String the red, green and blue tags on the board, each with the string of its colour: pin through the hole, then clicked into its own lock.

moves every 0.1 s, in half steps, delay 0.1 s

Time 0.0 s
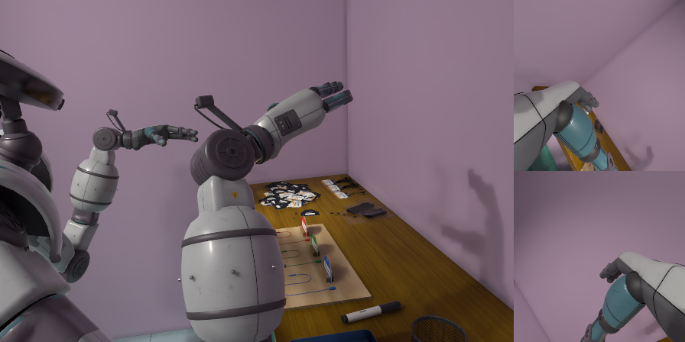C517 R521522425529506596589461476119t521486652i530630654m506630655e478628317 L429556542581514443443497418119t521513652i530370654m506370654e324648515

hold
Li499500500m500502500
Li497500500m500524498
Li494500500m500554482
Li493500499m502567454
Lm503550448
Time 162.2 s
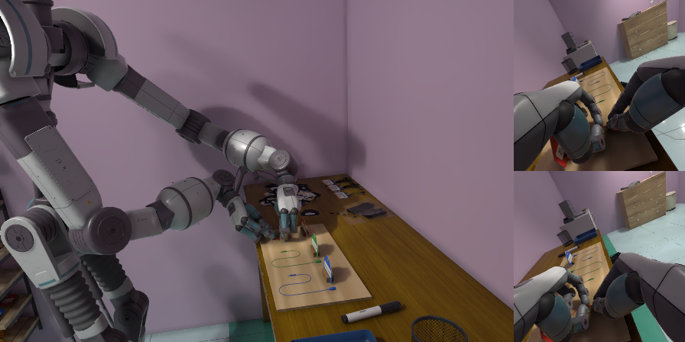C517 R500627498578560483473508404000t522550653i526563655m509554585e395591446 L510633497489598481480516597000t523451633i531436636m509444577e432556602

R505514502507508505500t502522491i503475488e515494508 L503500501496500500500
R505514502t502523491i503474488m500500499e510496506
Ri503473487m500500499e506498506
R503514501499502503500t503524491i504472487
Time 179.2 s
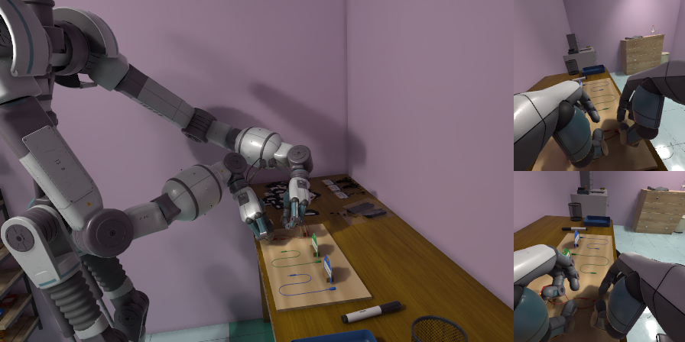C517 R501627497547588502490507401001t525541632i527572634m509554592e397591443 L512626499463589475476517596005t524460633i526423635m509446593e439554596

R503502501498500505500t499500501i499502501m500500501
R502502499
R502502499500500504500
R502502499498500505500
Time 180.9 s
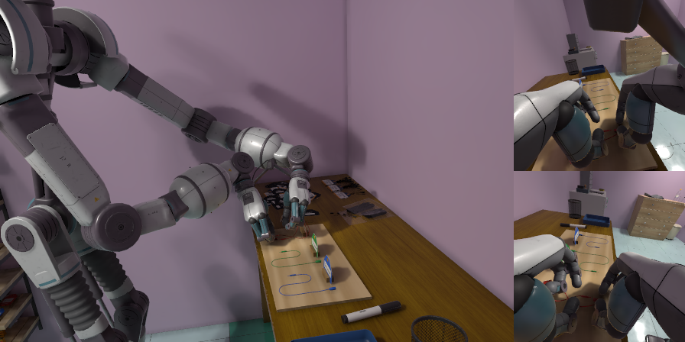C517 R501629497538592499489504401002t524542633i527574635m509554593e402589445 L512626499463589475476517596005t524460633i526423635m509446593e439554596

hold
L500498500
hold
hold
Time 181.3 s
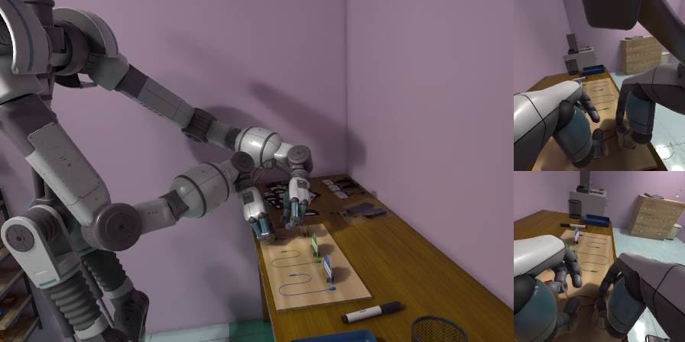C517 R502629497538592499489503401002t524542633i527574635m509554593e402589445 L512626499463589475476517596005t524460633i526423635m509446593e439554596

hold
L503502501497500499500
L503504501495500498500
R500500500500498504500 L501508502493500499500
R501500497501496511500 L502508504493500499500
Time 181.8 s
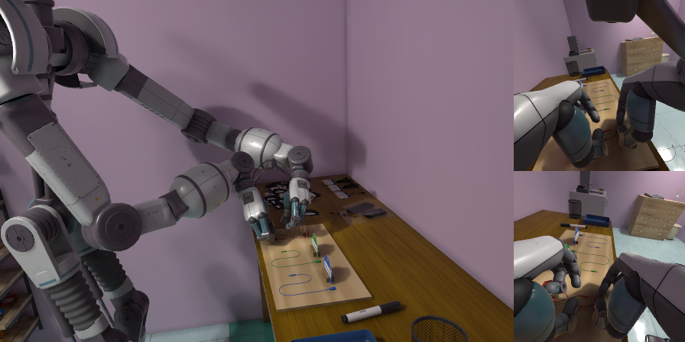C517 R501629497538592499489503401002t524542633i527574635m509554593e402589445 L512626499464589472476520595005t524460633i526423635m509446593e438555596

R503500496503494514500e504498507 L504506503493500499500
R503500496503494514500e495500516 L504504503
R502502499504494516500e491502525 L501504502497500499500
R501502497502494517500e491502530
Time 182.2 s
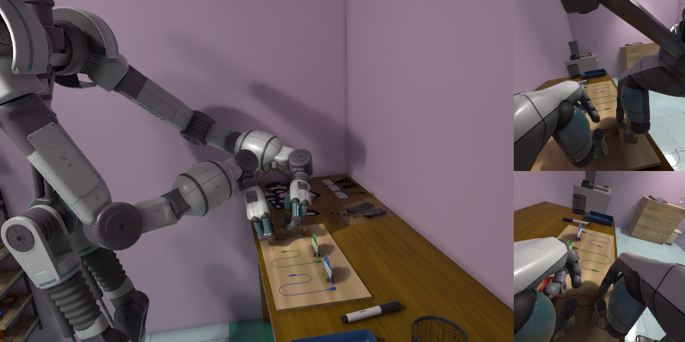C517 R501629496529596502493504400002t524542633i527574635m509554593e403588447 L513627499464588469476524594005t524460633i526423635m509446593e437557595

R501502497501496515500e490502528
R501502497501496511500e492500523
R501506497
R502510499e505498493
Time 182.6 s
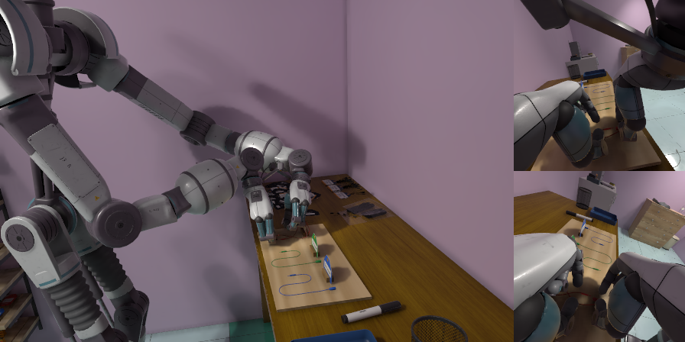C517 R501629496518598504496505400002t524542633i527574635m509554593e401589452 L513628499465588468476524594005t524460633i526423635m509446593e437557595

R500512500500500500500e512498484
R502510499e512498484
Re507498492
hold
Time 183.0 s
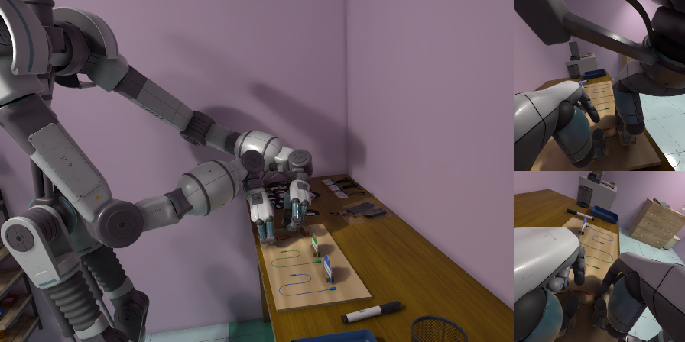C517 R502631496519598504496505400002t524542633i527574635m509554593e402588450 L513628499464588468476524594005t524460633i526423635m509446593e437557595

Rt501501500i500501501
hold
Rt500502500i500499501
R500504500497496499500t500505500i500496501
R500506500492494498500e509498486
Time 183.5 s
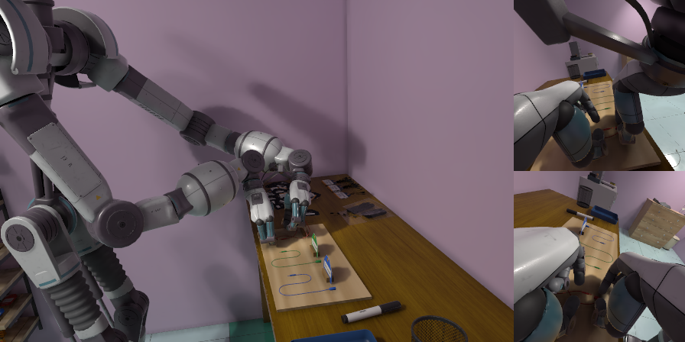C517 R501631496519598504496505400000t524543633i527573635m509554593e403588450 L513628499464588468476524594005t524460633i526423635m509446593e437557595

Rt500504500i500496500
Rt500503500i501495500
hold
Rt500501499i500498499m500500499
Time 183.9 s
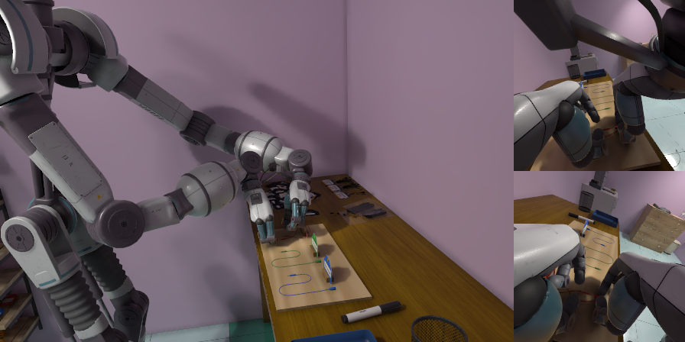C517 R501631496520598501498501400000t524547633i527569635m509554593e404588448 L513628499464588468476524594005t524460633i526423635m509446593e437557595

Rt500503499i500496498m500500497
Rt500504498m500499496
Ri501495498m500500496
Rt501505498m500500496
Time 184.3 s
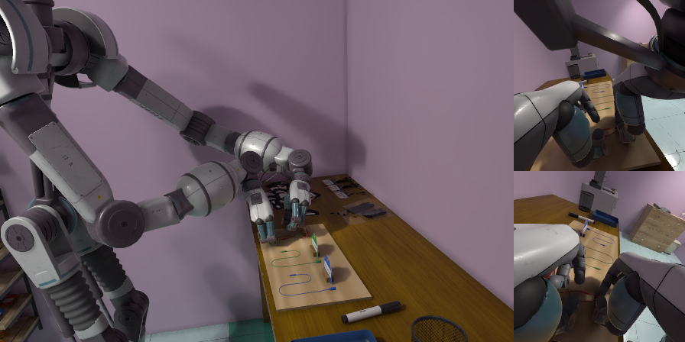C517 R501632496520598501498501400000t524547632i527569635m509554590e404588448 L513628499464588468476524594005t524460633i526423635m509446593e437557595

hold
Rt501506498i501493497m500500496
hold
Rt501507497m500500496
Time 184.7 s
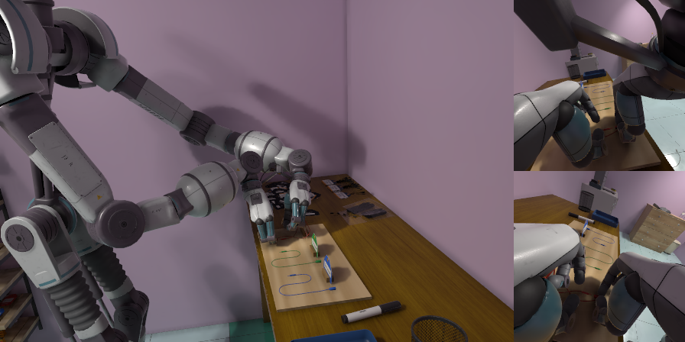C517 R501631496520598501498501400000t524547632i527568635m509554585e404588448 L513628499464588468476524594005t524460633i526423635m509446593e437557595

hold
Ri502492496m500500496
Lt500499500i500502500
R500504500505500502500e501500488 Li500502499
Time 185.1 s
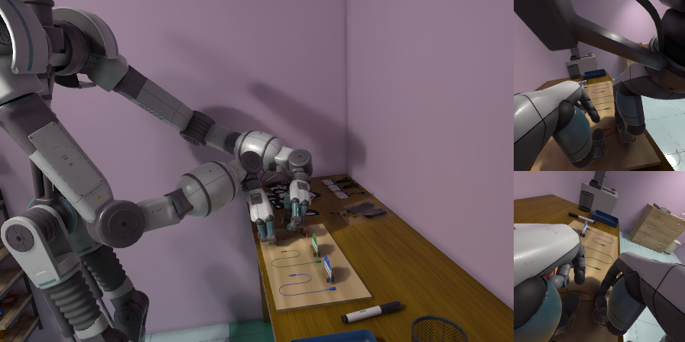C517 R501631496520598501498501400000t525547632i528568635m509554581e404588448 L513628499464588468476524594005t524460633i526423635m509446593e437557595

R500502500512500501500m500502498e502500478 Lt501496498i501504498m500500498
R499502498514500501500e500502475 L498502496504498500500t500501500i500501500m499500500
R497500499517500502500e496504475 L497504495508498498500t500498499i500502499m500500499
R497500499519500501500 L496504493510500497500t500501501i500499501m500500501
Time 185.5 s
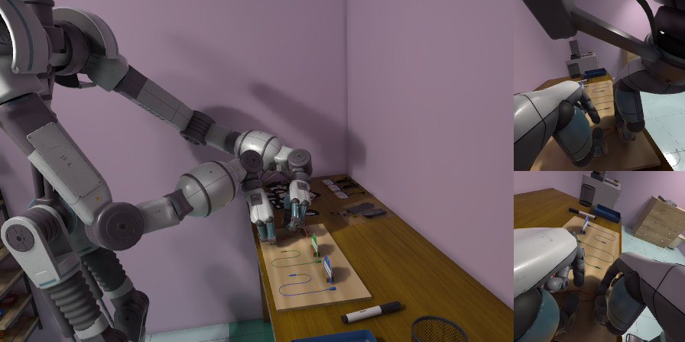C517 R501631496519598509498509400000t525547633i528568635m509556578e404588445 L513628499465589470475522594002t524458632i527426635m509446592e437557595

R496498497519500501500 L496504493512498498500t500500501i500499501m500500501
R496498497517500502500i500493496 L494506492514498497500
R497498499514500501500t500506498i500494497 L493506490514498497500
Rt500505498i500495497 L495506491514500497500
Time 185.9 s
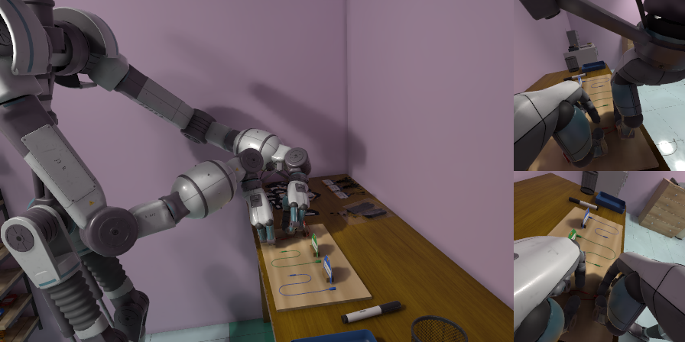C517 R501631496518596521498522402000t524547633i528568635m509556578e402589442 L512629498467592478475514596003t524459633i527425635m509446593e438555596

R500500500 L495506491514500497500
Rt501504498i501496498 L496506493512498496500
L496504493510498497500
Rm500499501 L496508497e508492498
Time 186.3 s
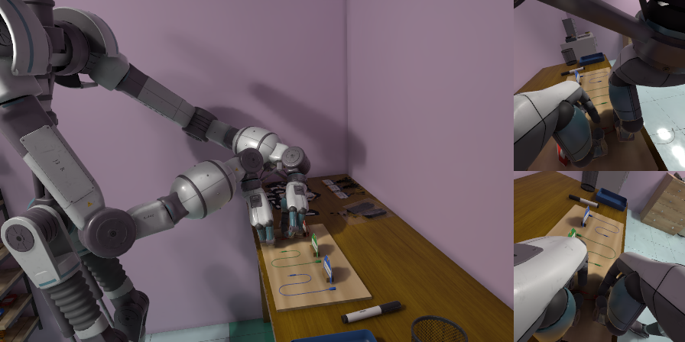C517 R500630496518596523498524403000t524547633i527568636m509556578e401590441 L511631496469594486474505596003t524459633i527425636m508446593e440553597

L496512497
L497516499
L499516498
hold
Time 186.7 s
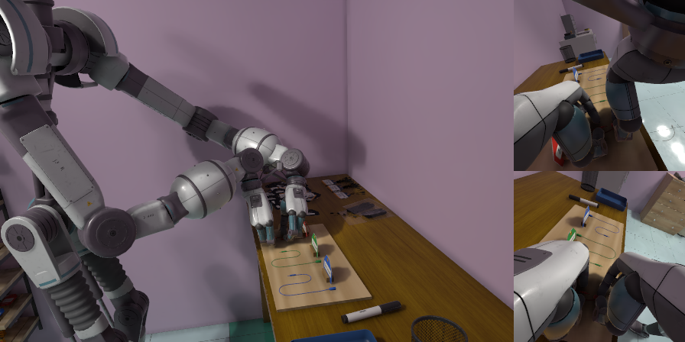C517 R500630496518596523498524403000t524547633i528568636m509555579e401589441 L510633496469594488474504597003t524459633i527425636m508446593e440553596

L500502500
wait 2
Lt499497500i500504500
Lt499495500i500505500
Li501505500
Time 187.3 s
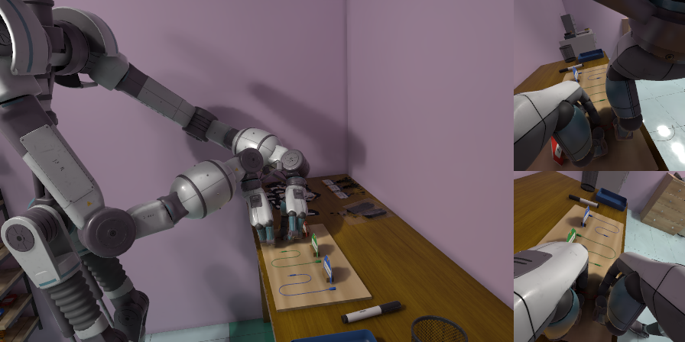C517 R500630496518596523498524403000t524547633i528568636m509555579e401589441 L510634496469594488474504596000t524457633i527427636m508446593e440553596

Li501505500
Lt500497501i501505500
Li500505500
Lt500497500i500505499
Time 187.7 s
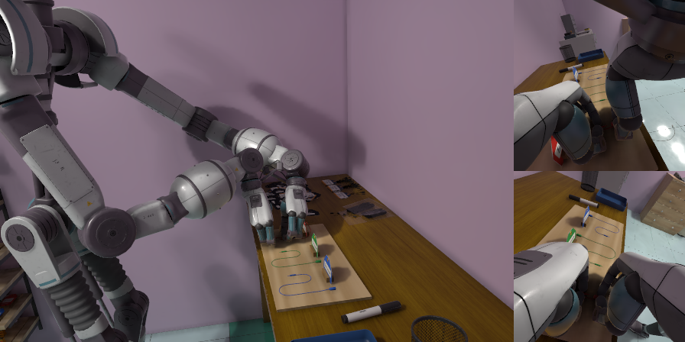C517 R500630496518596523498524403000t524547633i528568636m509555579e401589441 L510634496469594488474504596000t524453633i528433636m508446593e440553596

Lt500496500i501505499
hold
Lt500498499i500503498
Lt501494497i501506496m500500497
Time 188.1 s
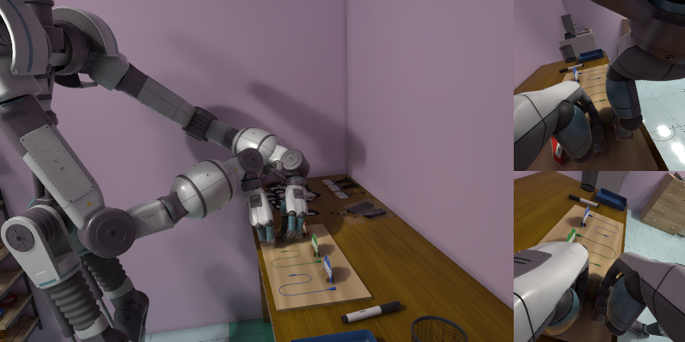C517 R500630496518596523498524403000t524547633i528568636m509555579e401589441 L510633496469594488474504596000t524452634i528435637m508446593e440553596

Lt501491495i502509494m500501496
hold
Lm500500496
Li500509494m500500496
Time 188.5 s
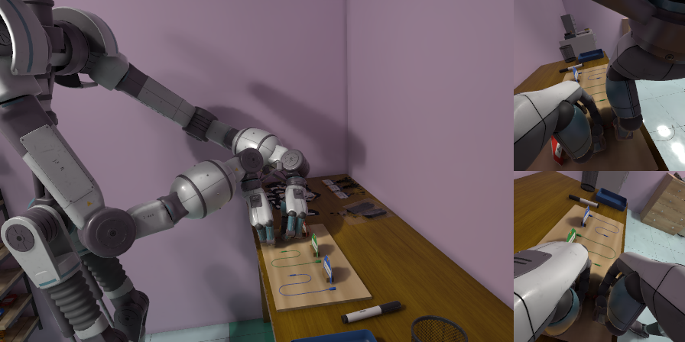C517 R500630496518596523498524403000t524547633i528568636m509555579e401589441 L510634496469594488474504596000t524452633i530436636m508447589e440553596

Lm500500496
Lm500500496
hold
Lm500500496
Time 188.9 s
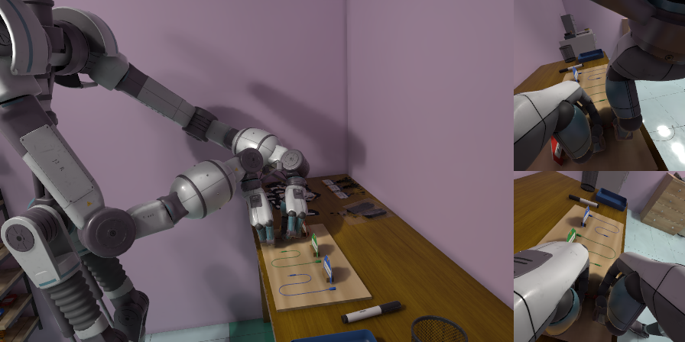C517 R500630496518596523498524403000t524547633i528568636m509555579e401589441 L510633496469594488474504596000t524452633i529435636m509446584e440553596

hold
Lm500499497
hold
Rt501506497i501494496m500500501 L500502500497500499500t503485492i503515490
R503502501t501510496i502490495 L501502502495500496500t504478487i504521485m500499500
